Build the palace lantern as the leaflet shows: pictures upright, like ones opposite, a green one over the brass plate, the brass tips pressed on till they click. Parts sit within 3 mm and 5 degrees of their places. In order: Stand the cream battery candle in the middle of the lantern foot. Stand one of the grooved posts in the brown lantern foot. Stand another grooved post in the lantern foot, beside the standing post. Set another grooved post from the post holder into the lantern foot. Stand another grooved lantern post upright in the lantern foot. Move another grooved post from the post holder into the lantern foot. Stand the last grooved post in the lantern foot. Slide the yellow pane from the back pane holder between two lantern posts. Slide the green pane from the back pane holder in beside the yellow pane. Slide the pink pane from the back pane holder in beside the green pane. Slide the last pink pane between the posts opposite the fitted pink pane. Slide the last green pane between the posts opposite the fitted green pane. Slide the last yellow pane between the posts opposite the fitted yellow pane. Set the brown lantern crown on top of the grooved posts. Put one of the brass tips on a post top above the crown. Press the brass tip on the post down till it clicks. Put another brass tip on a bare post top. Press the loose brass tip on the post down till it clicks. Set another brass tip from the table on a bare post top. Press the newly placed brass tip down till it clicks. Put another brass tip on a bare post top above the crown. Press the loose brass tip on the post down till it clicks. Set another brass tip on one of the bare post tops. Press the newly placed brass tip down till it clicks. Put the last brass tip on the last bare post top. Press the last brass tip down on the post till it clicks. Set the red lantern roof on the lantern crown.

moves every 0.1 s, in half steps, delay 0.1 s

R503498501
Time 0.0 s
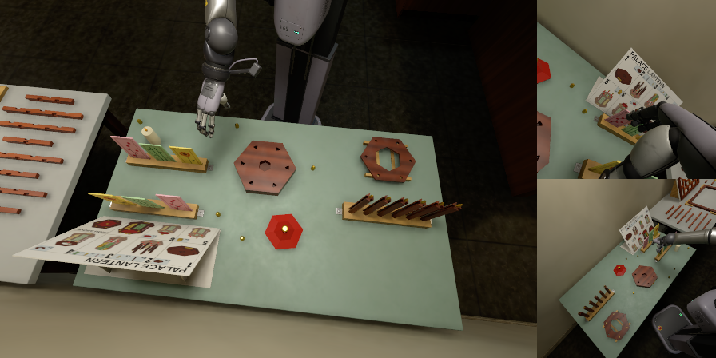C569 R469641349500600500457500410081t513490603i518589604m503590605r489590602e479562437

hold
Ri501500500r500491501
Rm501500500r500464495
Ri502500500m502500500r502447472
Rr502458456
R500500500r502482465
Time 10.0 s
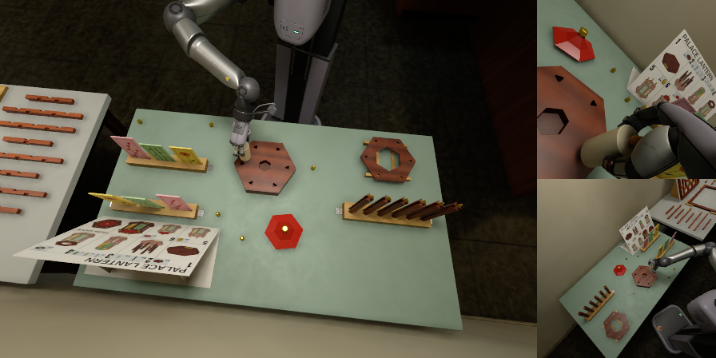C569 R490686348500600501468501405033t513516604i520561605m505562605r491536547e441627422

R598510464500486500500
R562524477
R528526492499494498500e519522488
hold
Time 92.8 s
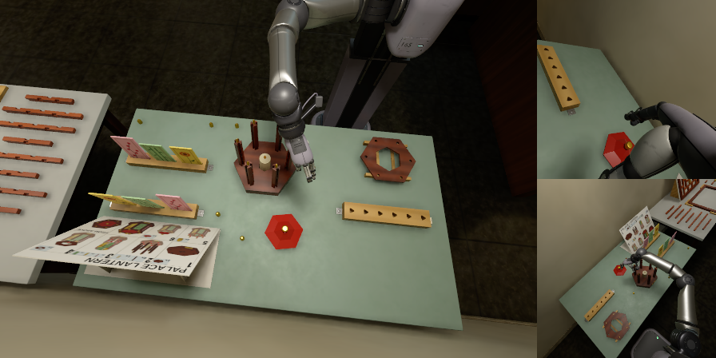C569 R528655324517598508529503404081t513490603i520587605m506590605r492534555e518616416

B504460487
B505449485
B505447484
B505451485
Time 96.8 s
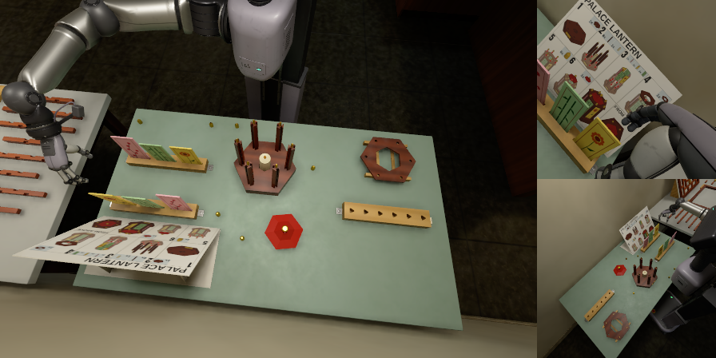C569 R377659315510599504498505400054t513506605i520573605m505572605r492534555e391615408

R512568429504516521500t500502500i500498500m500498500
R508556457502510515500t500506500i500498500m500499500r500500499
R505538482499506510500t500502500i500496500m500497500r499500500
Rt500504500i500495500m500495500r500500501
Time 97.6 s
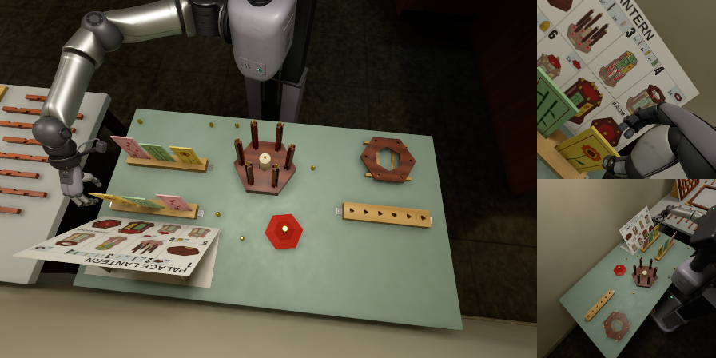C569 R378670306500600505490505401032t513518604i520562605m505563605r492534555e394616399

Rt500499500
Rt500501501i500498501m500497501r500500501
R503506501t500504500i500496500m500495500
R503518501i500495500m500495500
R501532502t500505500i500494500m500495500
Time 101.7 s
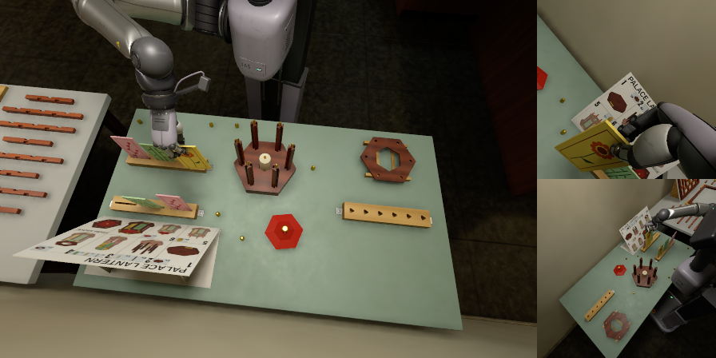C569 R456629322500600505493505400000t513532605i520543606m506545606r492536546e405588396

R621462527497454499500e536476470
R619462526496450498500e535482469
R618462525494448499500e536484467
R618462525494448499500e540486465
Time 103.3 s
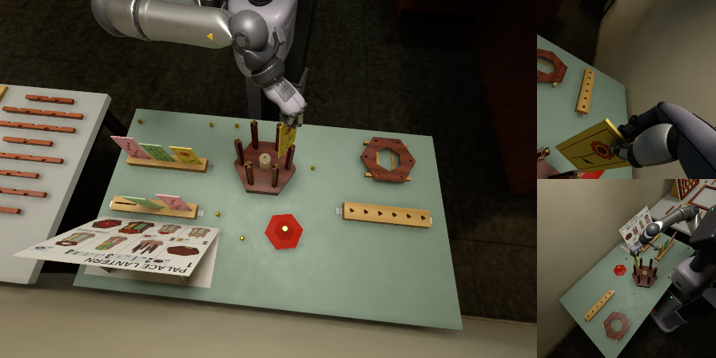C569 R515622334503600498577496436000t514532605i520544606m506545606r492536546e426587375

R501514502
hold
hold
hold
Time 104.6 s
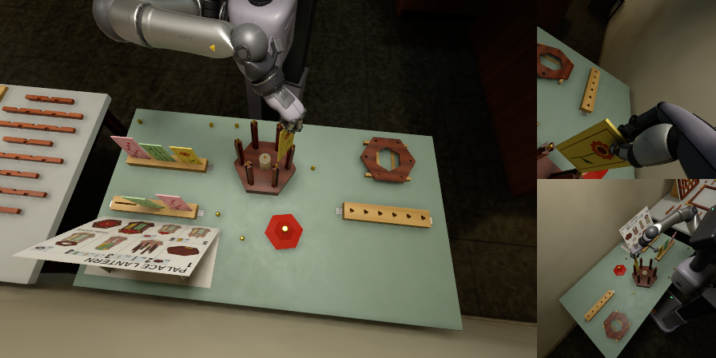C569 R515626334501600497580498440000t514532605i520544606m506545606r492536546e426589374

R503530501e498514494
R501532502e496516493
R500530500
R500524500
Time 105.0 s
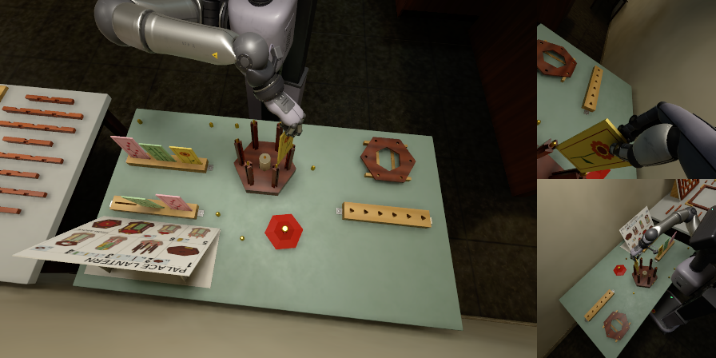C569 R515631334500600497580498440000t514532605i520544606m506545606r492536546e426591373

hold
hold
hold
hold
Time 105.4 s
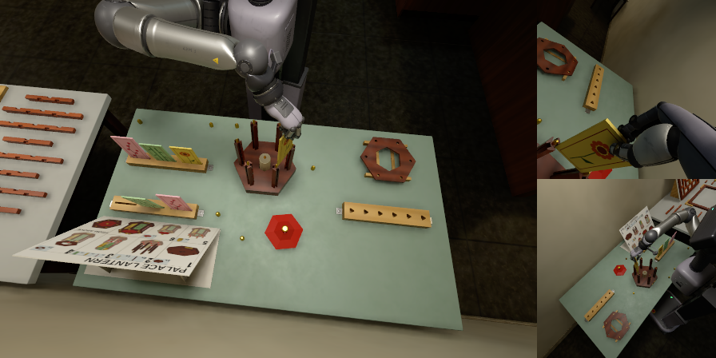C569 R515633334501600497580498440000t514532605i520544606m506545606r492536546e425591373

R501516502
R501536502
R501566502
R503588501e499528487
R503606501e500540481
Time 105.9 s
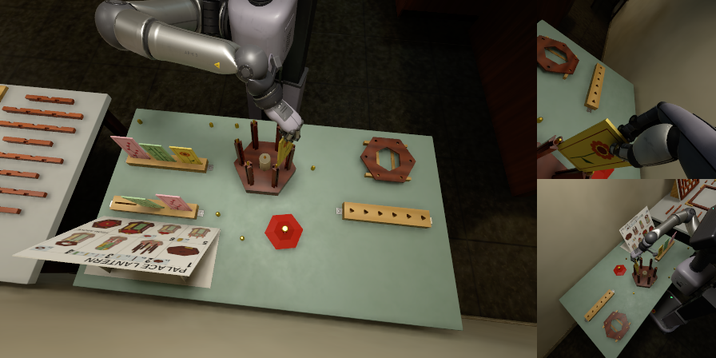C569 R515639334500600497580498440000t514532605i520544606m506545606r492536546e425593372

R503614501e500546478
R501616502500502500500e505546478
R501612502e505548478
R500598504
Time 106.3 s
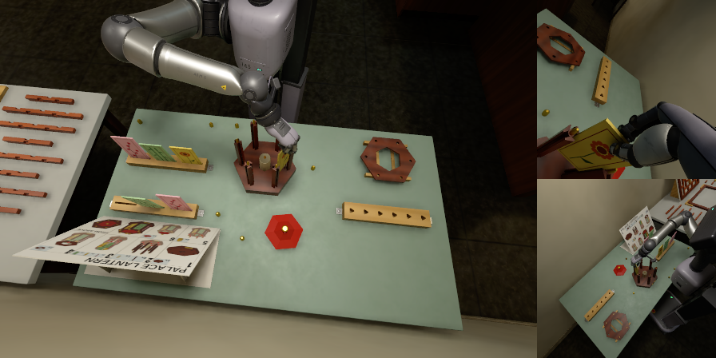C569 R515656334500600497580498440000t514532605i520544606m506545606r492536546e425601369

R502578503
R502558503
R501542502
R501526502
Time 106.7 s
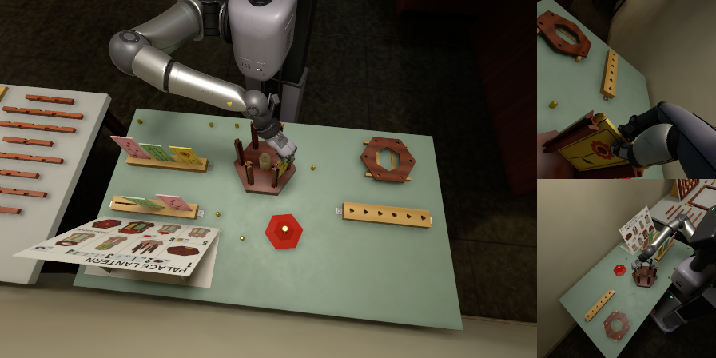C569 R516669334501600497580498439000t514532605i520544606m506545606r492536546e426606367

hold
Rt503513495i498494498
hold
hold
Rt501506498i499497499m499497499
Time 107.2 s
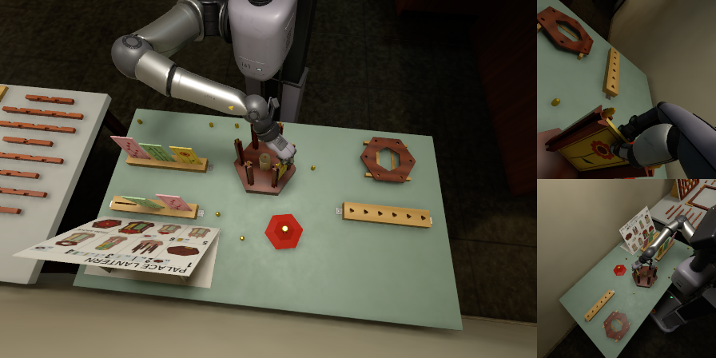C569 R515671334501600497580498440000t514533605i520544606m506545606r492536546e426607366

R502498499t500500501i501500500m500499500
R502496499t500499500i500501500m500502500
R502492499t500498500i500503500m500503500
R501476502t500497499i500504499m500504499
R501458502t500493499i500509499m500508499r500499502
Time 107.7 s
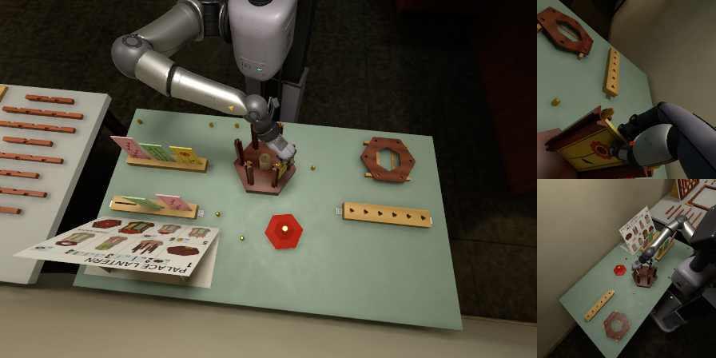C569 R516670334501600497580498440005t513530605i520547606m506548606r492536546e426606366

R498432501500504500500t500486500i500515500m500514500r500499504e491466515
R489418498500510500500t499489500r500499504e488458522
R458418489501518502500r500499505e468460535
R422434478501526502500r500499505e446472546
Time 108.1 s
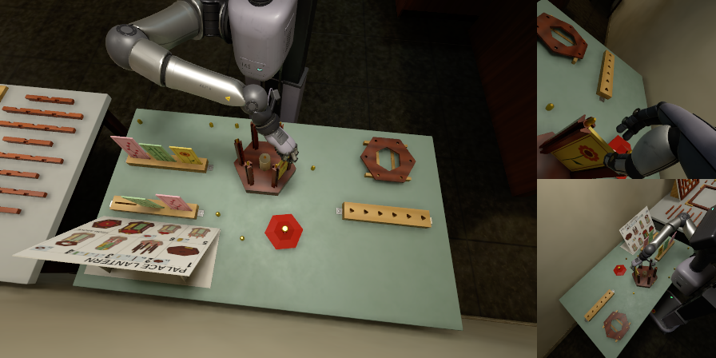C569 R512658333500600497576498435032t513517605i520561606m506561606r492534552e425600370

R388462469501532502500e429486557
R369488465503534501500r500500502e421502562
R359506461503536501500r500500501e422512564
R357514461504536502500e427520563
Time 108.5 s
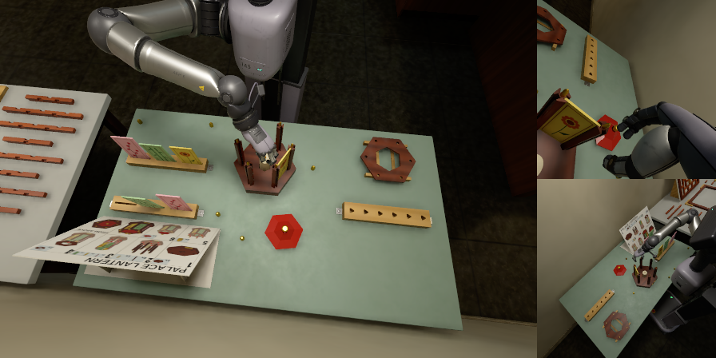C569 R495655329500600498565499424032t512517605i520562606m506562606r492534555e413599379

R357516461504536502500e434522564
R357518461504536502500e443524560
R357518461503534501500e449520561
R357518461501534502500e456522557
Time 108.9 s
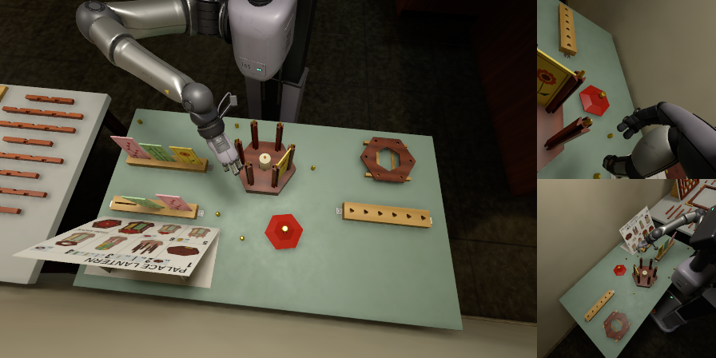C569 R469658322499600501547501412033t512517605i520562606m506562606r492534555e403603389

R358516460501536502500e463522550
R358516460502536503500e469522544
R357516458504536502500
R356516459503536501500
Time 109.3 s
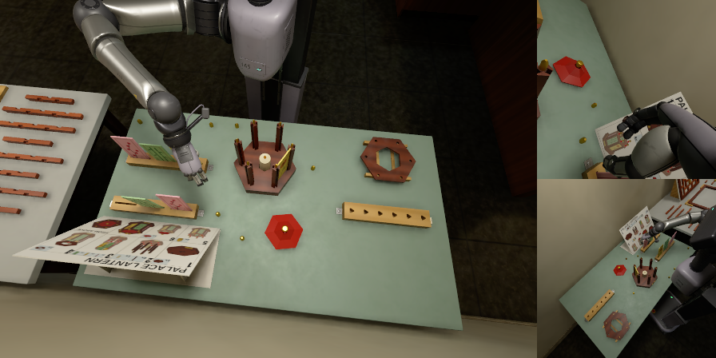C569 R447661315499600502529503404033t512517605i520562606m506562606r492534555e397606396

R356516459503536501500
R357516461503536501500
R357516461503536501500e490522511
R358516460503534501500
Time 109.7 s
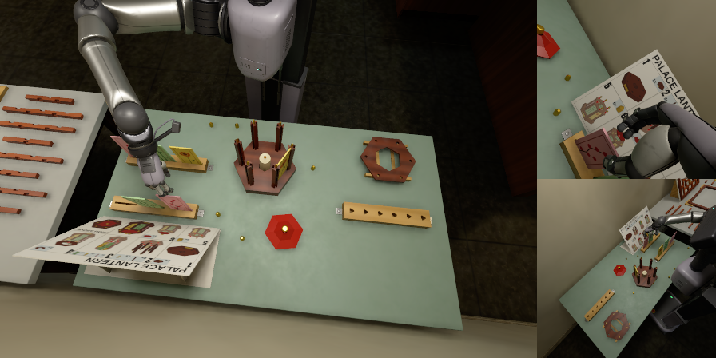C569 R427663310500600504512504401033t512517605i520562606m506562606r492534555e395608399

R362518462503534501500
R374520466501532502500
R407526474501526502500
R443532484501518502500
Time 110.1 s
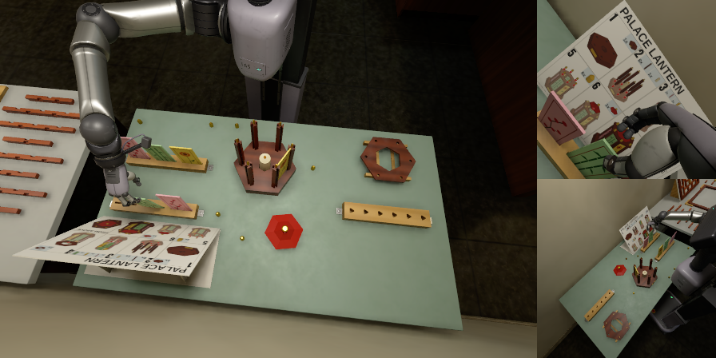C569 R406667304501600505495505400033t512517605i520562606m506562606r492534555e395611398

R474526493
hold
R500506500
hold
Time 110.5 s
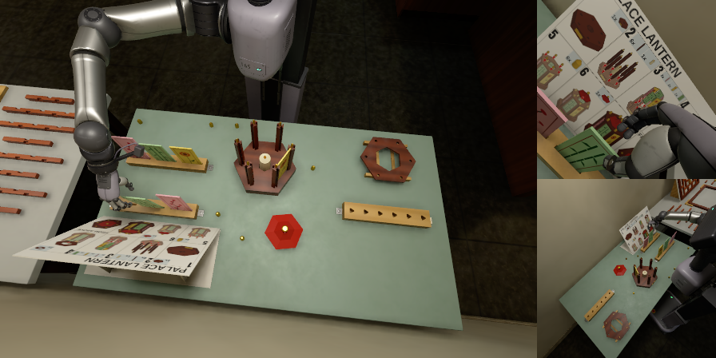C569 R403670303501600506490506401033t512517605i520562606m506562606r492534555e396612397

hold
R503498501
R503500501t500505500i499494500m499495500
R504506502t500506500i499493500m499494500
R504518502498502501500i500493500m500494500
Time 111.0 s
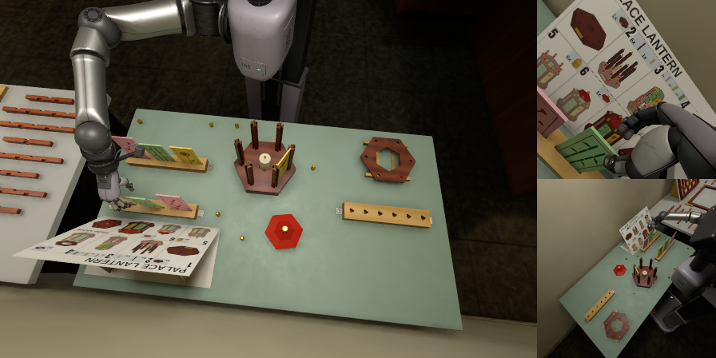C569 R403671303500600506491506401025t512520605i520557606m505558606r492534555e396612397

R502530503t500505500i500493500m500494500
R502540503t500504500i500493500m500494500
R502538503t500504500i500493500m500494500
R504532502t500505500i500493500m500494500
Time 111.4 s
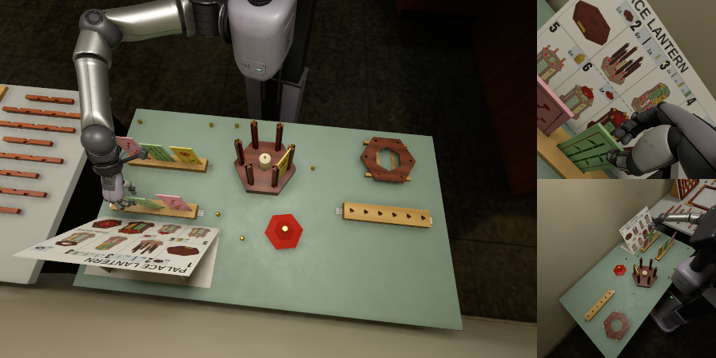C569 R403677303500600505490505401011t513526605i520548606m505550606r492534555e396614397

R504520502t500505500i500493500m500494500
Rt500505500i500494499m500494500
Rt500505500m500495499
R501500502t500503499i500496499m500499499
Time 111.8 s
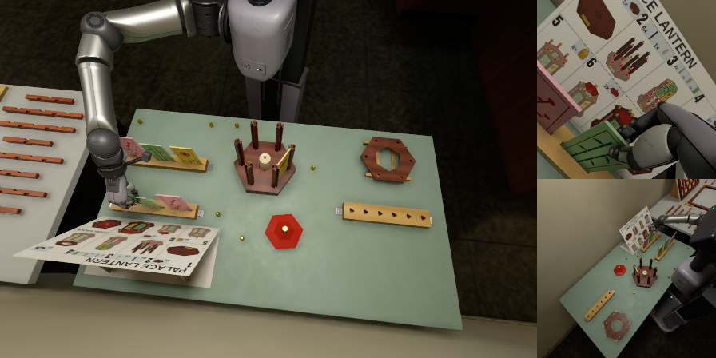C569 R403679303500600505490505401002t513529605i520543606m505544606r492534555e396615396

Rt501507497i499495498m500498498r500500499
Rt501511496i498494498m500496498r500500497
Rt501513496i497493498m500496498
R503496501
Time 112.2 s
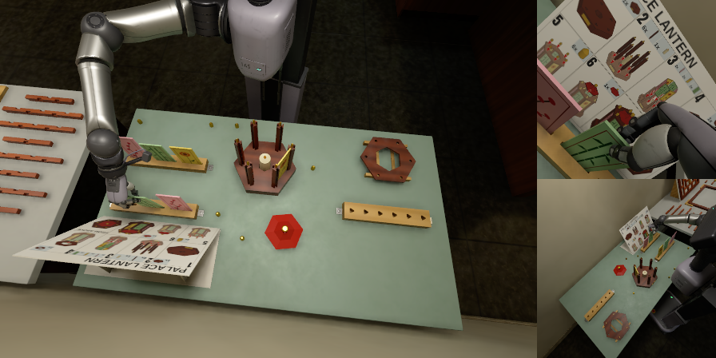C569 R403679304500600505490505401000t513530604i520542606m506543605r492534553e396615396

R503484501m499496498r500500498
R503468501r500500498e497498507
R503452501
R503440501r500500498
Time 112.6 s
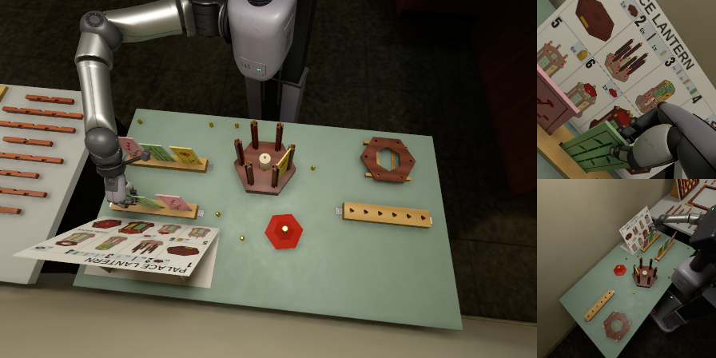C569 R403676304500600505490505401000t512531605i520542606m505543605r492534551e395614397

R503422501
R503404501497500499500
R503380501t502512496r500501498
R504366502497502499500
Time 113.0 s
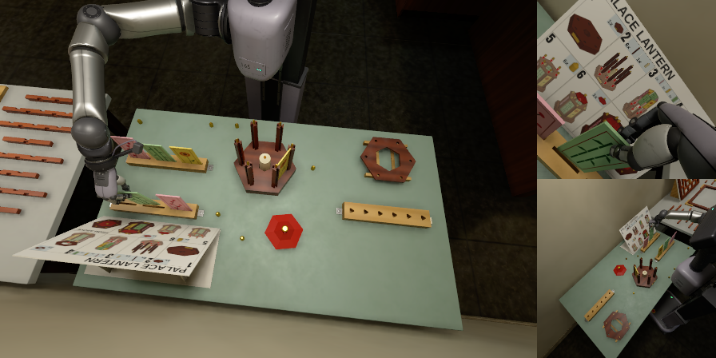C569 R403660303500600504490504401000t512531605i520542606m505543605r492534548e395610399

R505356504e508454509
R510356505498502501500e510456508
R538372511497502499500r500501499e510460508
R571396519
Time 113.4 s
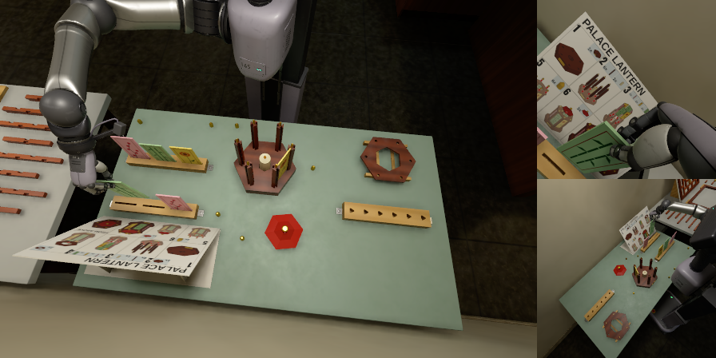C569 R405638304501600503488503401000t512531605i520542606m505543605r492535547e397602400

R605426528498502501500
R626450531497502502500
R639466535e513466501
R641474536497502499500e517468494
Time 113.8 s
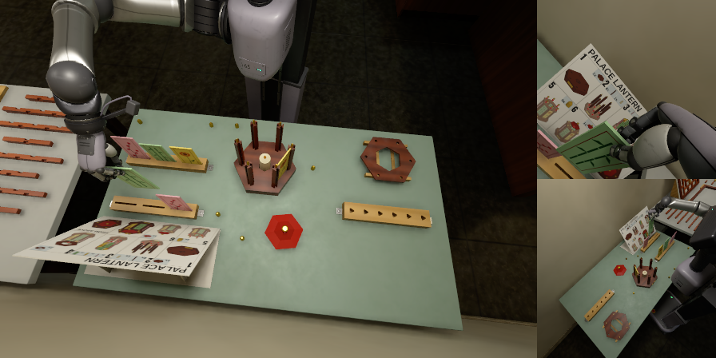C569 R421631308500600501487501401000t512531605i520542606m505543605r492536547e399596401

R641474536497502499500e522466486
R643474535497502499500e530460481
R643474535e536458475
R644476536498502501500e544454469
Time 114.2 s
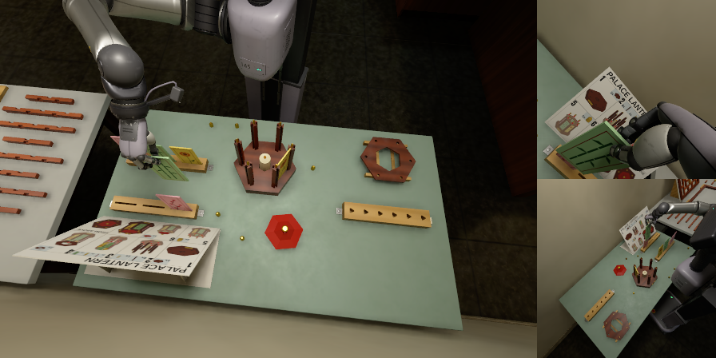C569 R446626314500600499486499401000t512531605i520542606m505543605r492536547e403590398

R644476536498502501500e551452465
R641476536497502499500e560450464
R643474535497502499500e566450463
R643476535497502499500e575452462
